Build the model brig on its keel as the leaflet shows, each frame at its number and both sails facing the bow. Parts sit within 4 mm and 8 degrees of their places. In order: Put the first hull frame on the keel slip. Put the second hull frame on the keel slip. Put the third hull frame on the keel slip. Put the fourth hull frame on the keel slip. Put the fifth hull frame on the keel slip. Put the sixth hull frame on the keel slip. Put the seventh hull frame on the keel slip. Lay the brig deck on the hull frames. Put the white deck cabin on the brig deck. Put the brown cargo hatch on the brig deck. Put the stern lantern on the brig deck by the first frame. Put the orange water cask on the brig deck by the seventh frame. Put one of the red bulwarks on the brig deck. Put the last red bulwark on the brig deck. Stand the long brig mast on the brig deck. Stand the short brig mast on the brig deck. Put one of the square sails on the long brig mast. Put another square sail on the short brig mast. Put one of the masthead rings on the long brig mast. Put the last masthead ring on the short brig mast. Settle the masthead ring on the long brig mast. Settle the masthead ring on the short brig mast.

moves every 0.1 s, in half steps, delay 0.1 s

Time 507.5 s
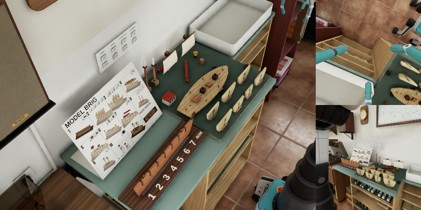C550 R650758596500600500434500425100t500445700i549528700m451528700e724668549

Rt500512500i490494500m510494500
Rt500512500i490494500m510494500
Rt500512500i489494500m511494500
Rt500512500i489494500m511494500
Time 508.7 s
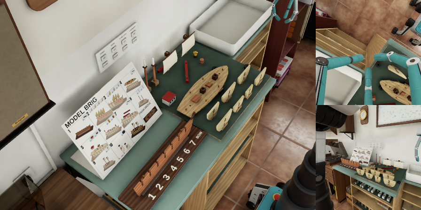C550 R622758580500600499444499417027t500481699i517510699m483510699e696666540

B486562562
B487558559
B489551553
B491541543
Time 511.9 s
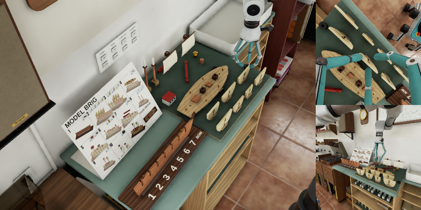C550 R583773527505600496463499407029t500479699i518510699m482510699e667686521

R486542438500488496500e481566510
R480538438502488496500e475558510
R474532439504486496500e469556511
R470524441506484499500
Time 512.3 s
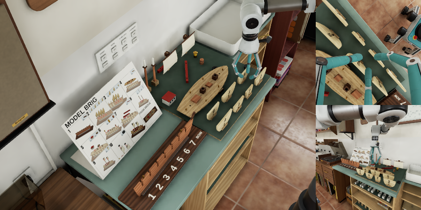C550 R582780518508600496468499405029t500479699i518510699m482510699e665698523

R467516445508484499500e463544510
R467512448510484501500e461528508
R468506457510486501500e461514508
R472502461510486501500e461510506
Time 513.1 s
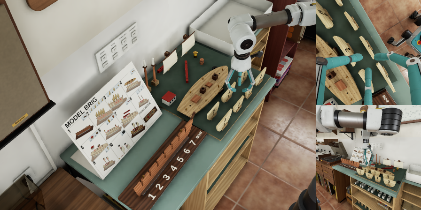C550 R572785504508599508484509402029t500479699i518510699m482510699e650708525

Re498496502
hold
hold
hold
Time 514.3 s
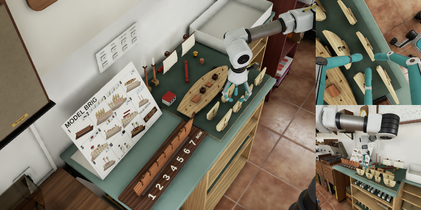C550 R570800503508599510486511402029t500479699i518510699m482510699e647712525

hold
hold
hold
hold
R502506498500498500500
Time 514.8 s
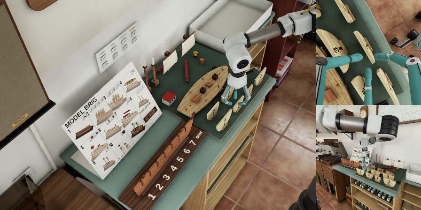C550 R571805503508599510486511402029t500479699i518510699m482510699e646714525

R502516496
R504528496
R502534496
R502532498
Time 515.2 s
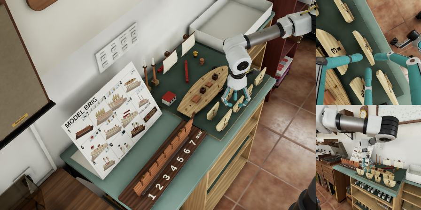C550 R571808503508599510487511401029t500479699i518510699m482510699e646714525

R502524498
R500514496500500502500
hold
hold
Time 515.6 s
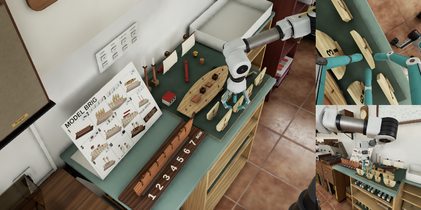C550 R571812503507599510487511401029t500479699i518510699m482510699e646716525

Rt500502500i498499500m502499500
Rt500505500i496498500m504498500
Ri496498500m504498500
Rt500505500i496498500m504498500
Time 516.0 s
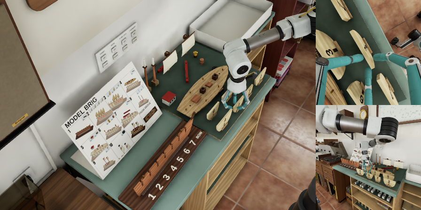C550 R571812503507599510487511401021t500483699i515508699m485508699e646716525

Rt500505500i496498500m504498500
Rt500505500i496498500m504498500
Rt500505500i496498500m504498500
Rt500505500i499500500m504498500
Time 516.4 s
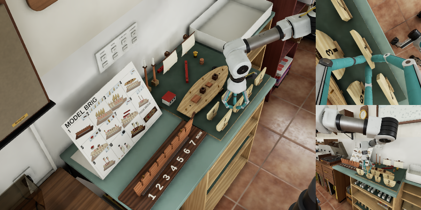C550 R571812503507599510487511401012t500489700i511507700m490506700e646716525

Rt500499500m504498500
Rm505497500
Rm505497500
Rt500501500i498498499m502500499
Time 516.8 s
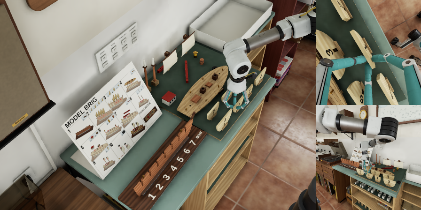C550 R571812503507599510487511401010t500488700i512507700m493503700e646716525

Rt500507498i491495497m507497496
Rt500512496i485491494m513493493
Rt500513495i481489492m517492492
R500492498
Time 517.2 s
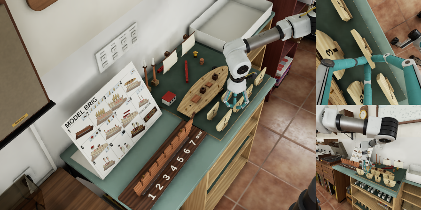C550 R571812503507599510487511401004t500493698i511506700m495501698e646716525

R500486498i481489492
R500478498m515494494
R502474496
R502470496
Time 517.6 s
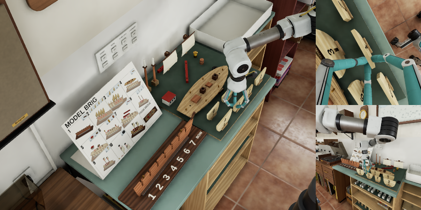C550 R571810503507599510487511401003t500493698i511506699m496501698e646715525

R500470498m515495494
R500476498
hold
hold
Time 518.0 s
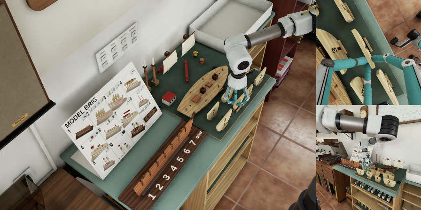C550 R571806503507599510487510401003t500493698i511506699m496501698e647714525

Ri482488492
hold
Rm515496494
R494490499
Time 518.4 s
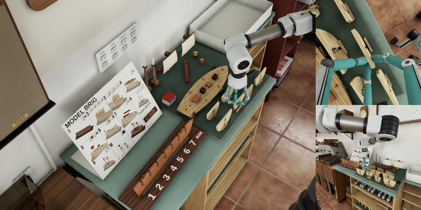C550 R571806503507599510487510401003t500493698i511506699m496501698e647714525

R481474504
R464454500
R449434491500498500500
R437422470500492500500
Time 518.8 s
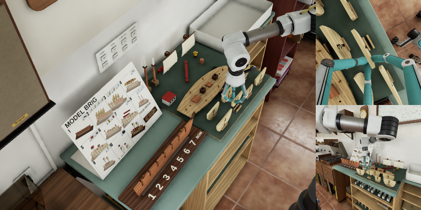C550 R567802503507599510487511401003t500493698i511506699m496501698e645714525

R428412451500482498500
R424412432500474498500
R421414420500470498500
R422420412502466498500m515497495e391504487
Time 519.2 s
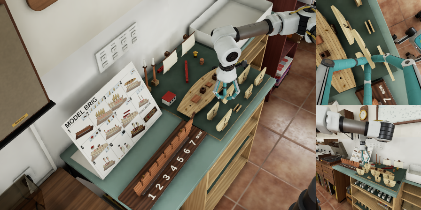C550 R554787494506599510499510401003t500493698i511506699m496501698e629717525

R423424406502464498500i482488492
R423428402500460500500e386486477
R422434398500458498500e384464474
R422436398500456498500e386448471
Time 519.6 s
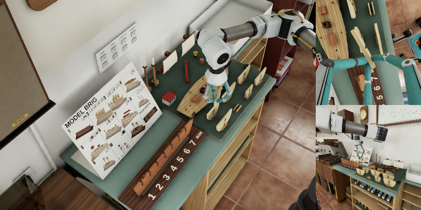C550 R541776479505599512521510403003t500493698i511506700m496501698e609716521

R422438398500456498500e385434463
R422442398500454500500e394430457
R423444400500454500500e400430452
R423446402500454500500e403430444
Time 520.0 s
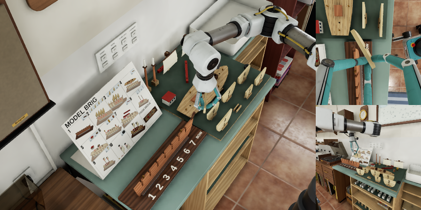C550 R528766463503599513545510411003t500493698i511506700m496501698e590704513

R423448404500454498500e407432441
R419450406500454500500
R417452407500454500500
R415456407500454500500
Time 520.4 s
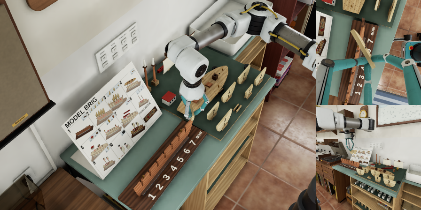C550 R516759450501599513564510424003t500493698i511506700m496501698e578696505

R411460409500454500500
R410470411502454500500
R412482415502456500500
R418502418502460500500
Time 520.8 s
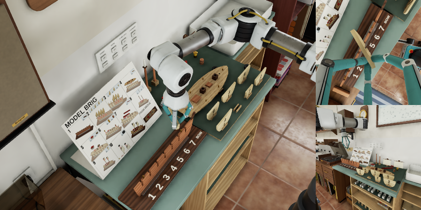C550 R501753435498599513581509443003t500493698i511506700m496501698e564692492

R423524420500462500500
R429548421500462502500
R434568419502462502500
R440584418502462502500t500511496m515498495
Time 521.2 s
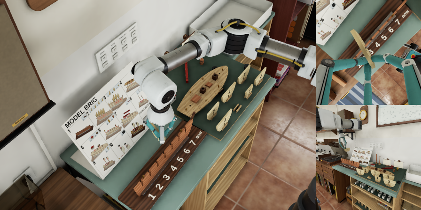C550 R487759421495599513593509464003t500493698i511506700m496501698e552694474

R446594416502462502500
R452598417502464502500
R458598421500468502500t500510496i482490492m515492493
R467586430500472502500
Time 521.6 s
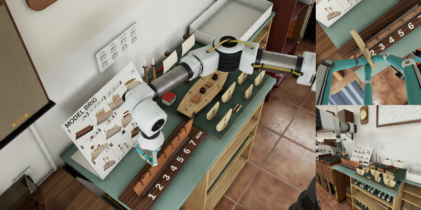C550 R478775408493599513598509484003t500494698i511506700m496501698e547701461

R473572443500480502500
R484548460500486502500i482489492
R492526477
hold
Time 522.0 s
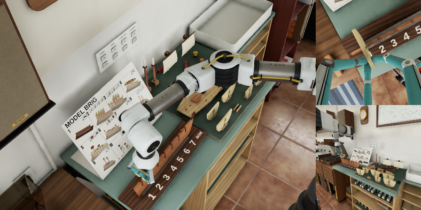C550 R474785400491599512599509494003t500493698i511506699m495501698e545706454

R500502496
hold
hold
R500504498502498498500
R500510498502496496500
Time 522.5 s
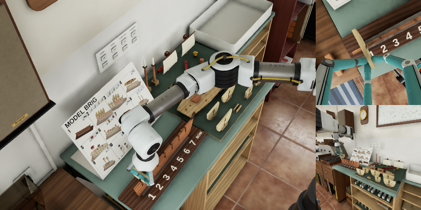C550 R474786400491599512599510494003t500493698i511506699m495501698e544707453

R500512496
R502512496
R502510496
R502510498
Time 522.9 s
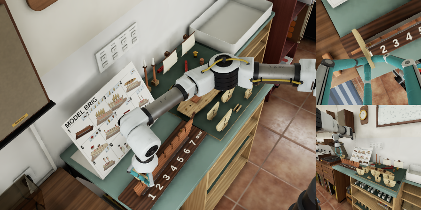C550 R474788400493599513600508496003t500493698i511506699m495501698e544708452

R500512498
R500514498
R502522496
R502528496
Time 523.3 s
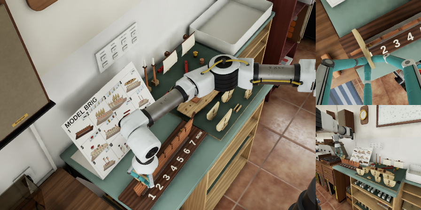C550 R474791400492599513600508496003t500493698i511506699m495501698e544709452

R502540496
R500546496
R502544498
R502534498
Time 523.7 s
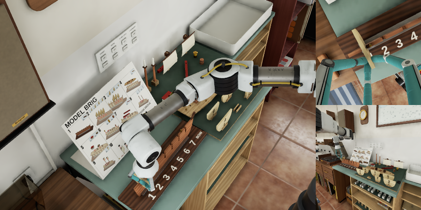C550 R474797400493599513600508496003t500493698i511506699m495501698e544712451

R502526498
R502518498
R500512498
R500508498
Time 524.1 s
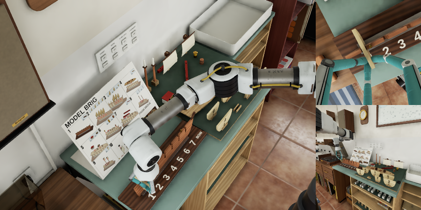C550 R474802400492599513600508496003t500493698i511506699m495501698e545715450

hold
hold
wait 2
R502500498
R502502498
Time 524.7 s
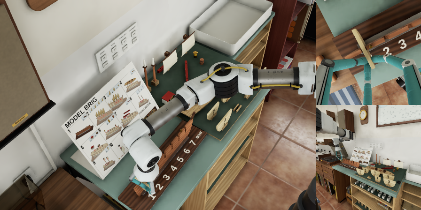C550 R474802400492599513600508496003t500494698i511507699m495501698e545715450

hold
hold
R500500498
hold
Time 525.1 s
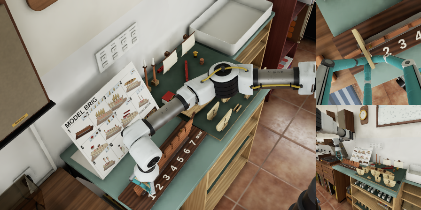C550 R474803400492599513600508496003t500494698i510507699m495501698e545715450

hold
Rt500505498i491494497m508496497
Rt500499500i500500501m500500501
Ri501500500m499501500
Rt500499500i501501500m499501500
Rt500498500i501501499m498501499
Rt500498500i502501500m498501500
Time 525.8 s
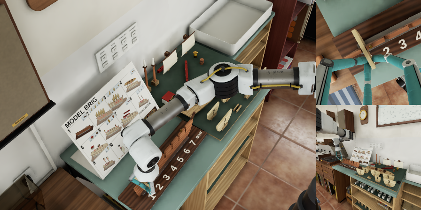C550 R474803400492599513600508496008t500491698i513508700m494502699e545716450

Rt500498500i501501500
Rt500498500i500500499m496503500
Rt500498501i499499500m496504501
Rt500497501
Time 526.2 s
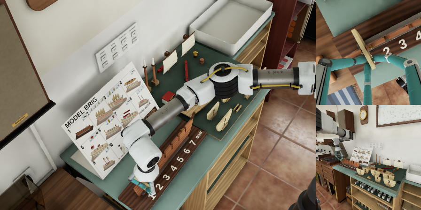C550 R474803400492599513600508496013t500489698i513509699m490504699e545716450

Ri499499500m498502501
hold
Rm499501500
hold
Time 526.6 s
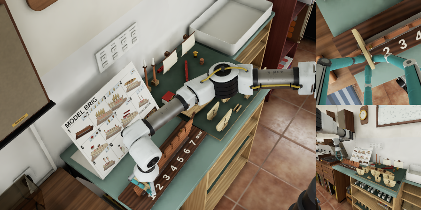C550 R474803400492599513600508496016t500486699i512508700m488506700e545716450

R502494498
R502480498
R502466498
R506460501
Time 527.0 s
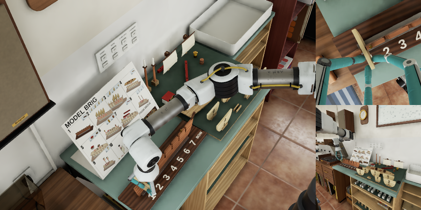C550 R474802400492599513600508496016t500486699i512508699m487507699e545714451

R513462509t500496500i503501500m498502500
R527464527502500500500t500493500i506503500m495504500
R546464547m495503500
R567466571
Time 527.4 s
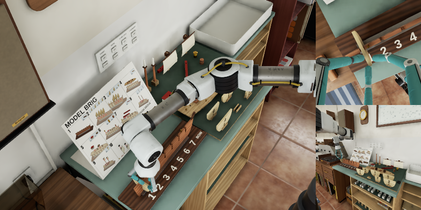C550 R476796402492599513600508496025t500481699i516510699m484510700e546711457

R586470589
R597478600500504498500
R602486605500506498500
R602494605500510496500
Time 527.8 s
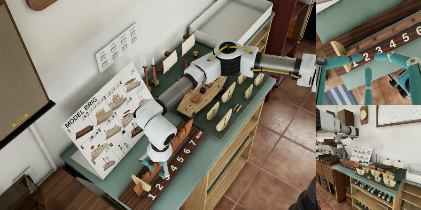C550 R487792415492599513599509496029t500479699i518511699m482510700e552709472

R602500605500512496500
R600506604500514496500
R600508604500516496500
R600512604500516496500
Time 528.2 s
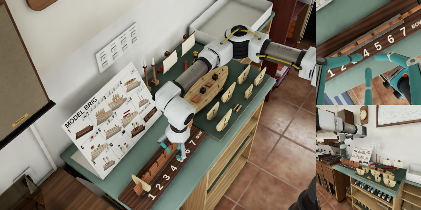C550 R504791433493599513599508490029t500479699i518511699m482510700e564708492

R600512604500516496500
R600514604500518496500
R600514606500518496500e615496580
R600514606500520496500e621496574
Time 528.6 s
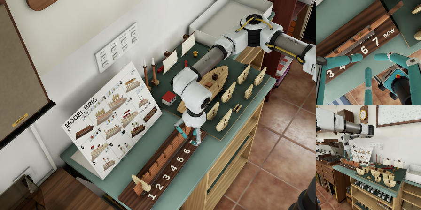C550 R520794450496599514598507481029t500479699i518511699m482510700e580709507

R598514606500520496500e624492567
R598514606498520496500
R598512606498520496500
R600510606500520496500
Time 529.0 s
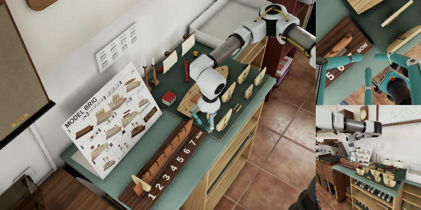C550 R538797470499599513595505469029t500479699i518511699m482510700e606708521

R600508606500520496500
R598506606500518496500
R598504606498518496500
R598502606498518496500
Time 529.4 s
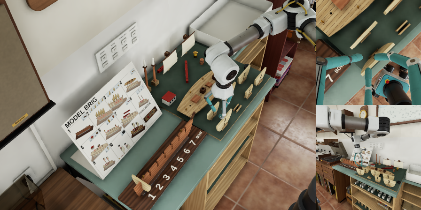C550 R554798488503599513591503458029t500479699i518511699m482510700e628707526

R600502606500518498500
R598502608500518498500
R600504608500518498500
R600504608500516498500
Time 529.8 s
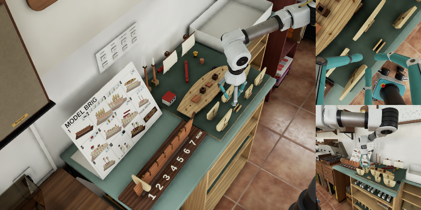C550 R570799506505599511586501449029t500479699i518511699m482510700e650704526

R600506606500516498500
R600506604500514498500
R600508604500514498500
R596510602500510498500
